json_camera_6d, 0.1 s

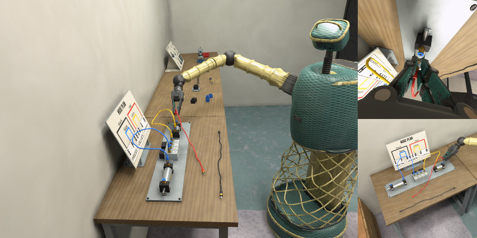R -17 -47 1760, -8 95 -29, 98 2 -20, 11. Base. Camera 1793, -8 -88 -46
{"arm": {"position": [-0.017, -0.047, 1.760], "rotation": [0.187, 0.298, 0.936, 0.979, 0.018, -0.202], "gripper": 0.011}, "base": [0.000, 0.000, 0.000]}

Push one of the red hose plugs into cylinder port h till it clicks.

{"arm": {"position": [-0.016, -0.044, 1.761], "rotation": [0.187, 0.299, 0.936, 0.979, 0.018, -0.202], "gripper": 0.000}, "base": [0.000, 0.000, 0.000]}
